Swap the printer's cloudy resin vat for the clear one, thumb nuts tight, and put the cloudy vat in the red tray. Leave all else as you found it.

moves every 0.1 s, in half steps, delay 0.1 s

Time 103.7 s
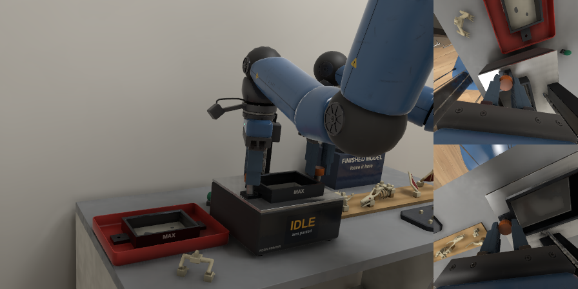C514 R563567481500600500400500494027e627519435 L523567460500600499522501598027e548517384

R500500500500602500500 L499500502501602498500
R500500500500564500500 L500500503501564498500
L500500503500526500500
hold
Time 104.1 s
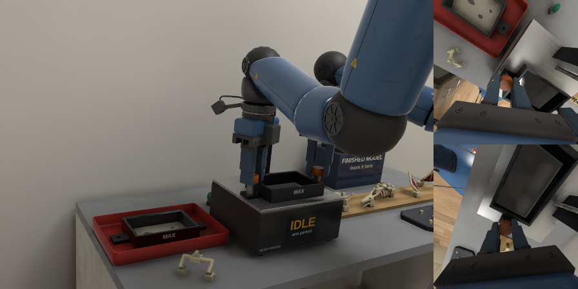C514 R563567481500600500408500540027e627519435 L523567460500600500564500577027e548517384

R499500502500504500500
hold
hold
R497500500500502500514 L502500501500502500514
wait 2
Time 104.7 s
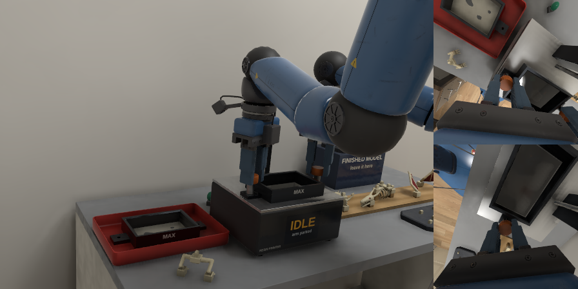C514 R563567481500600500409500541027e627519435 L523567460500600500565500576026e548517384

hold
R500500500
hold
R501498498 L500498500
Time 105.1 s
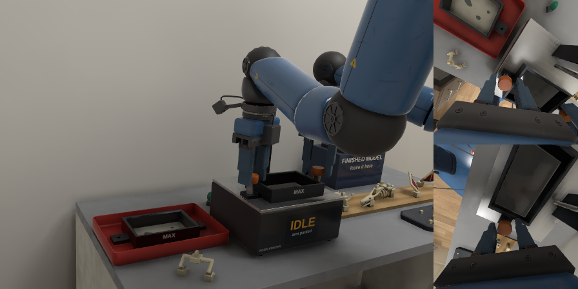C514 R562567481500600500409500542041e627519435 L523567460500600500565500576040e548517385

R501490498 L500490500
R503480500502498501540 L500480497500498500540
R507470498502500504540 L499470492504496501540
R516464493505502507540 L497464482509498505540
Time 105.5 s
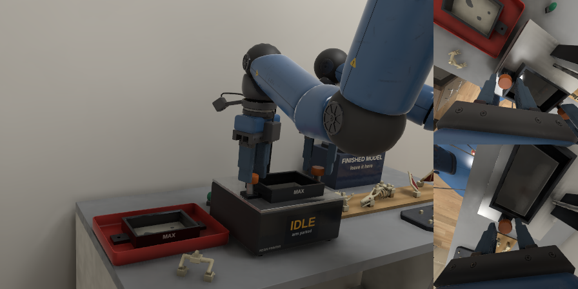C514 R562564481500600501409499541041e627519435 L523564460500600500565500576040e548517385

R533466483511510515540 L494466464518500510540
R549472476516520524540 L488470446525502513540
R562476469520524532537 L487476432531504518540
R568480465522526536500 L487480424535506521528
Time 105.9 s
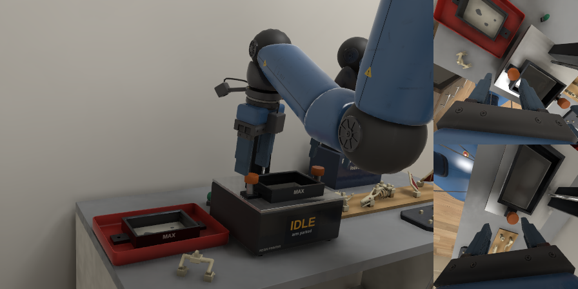C514 R571557478486598511415482549079e644521423 L521557451492598516565493575073e554521365

R567482467519526537500 L486482426535506521500
R560482472516524534500 L487484434530506520500
R542486481509518526500 L490488453523504516500
R526492488504512517500 L493492471515502510500
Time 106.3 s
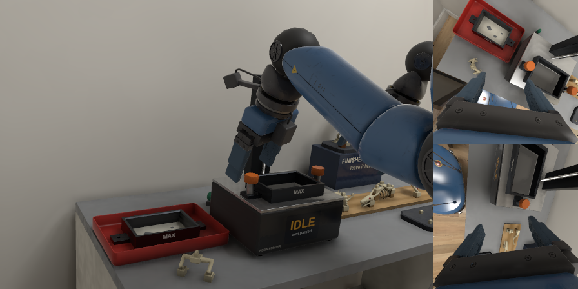C514 R583553471466590527432457559094e664517407 L519553436480591538570486570092e563520345

R513498497504506508500 L495496488
L496500499502500501500
hold
hold
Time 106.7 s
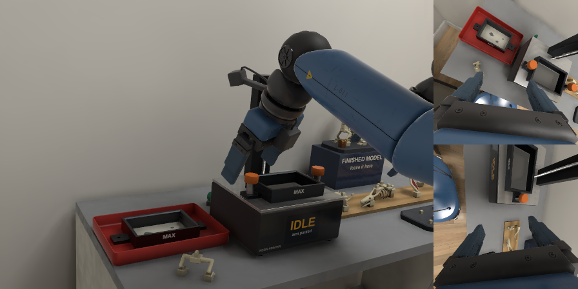C514 R587552470460586531439450561094e671513400 L518552433477587544571484568094e567518337

L501500498
hold
R500500497 L501500498
L501500498
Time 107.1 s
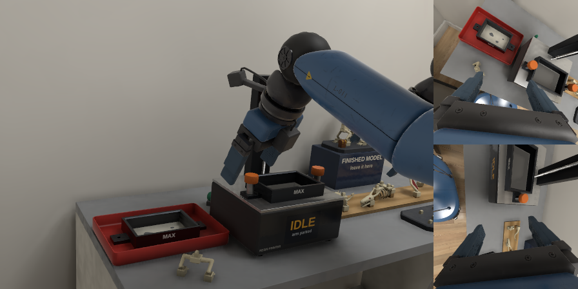C514 R587552470460586531439450561094e671513400 L518552433476587544571485568094e567518337

R500502500
hold
L500500500
hold
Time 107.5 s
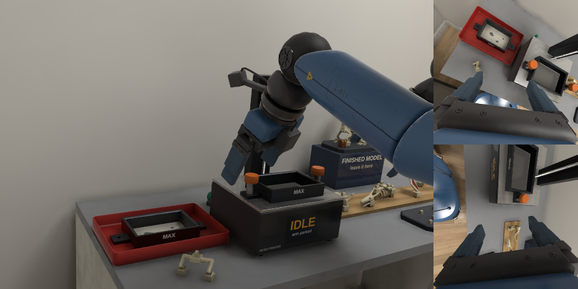C514 R587552469461586531439450561094e671513400 L518552432476587544571485568094e568518337

hold
hold
hold
hold
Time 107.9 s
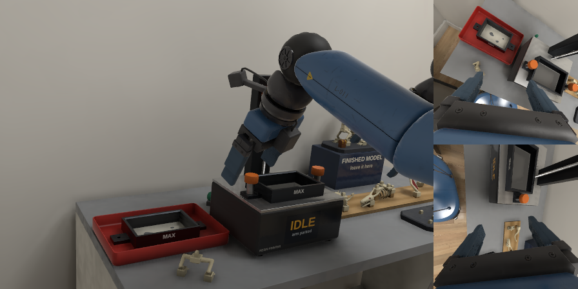C514 R587552469461586531439450561094e671513400 L518552432476587544571485568094e568518337

hold
hold
hold
hold
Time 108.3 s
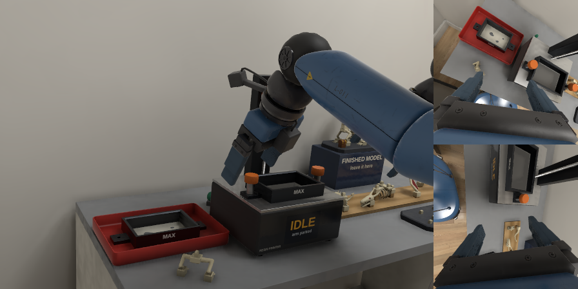C514 R587552469461586531439450561094e671513400 L518552432476587544571485568094e568518337

done
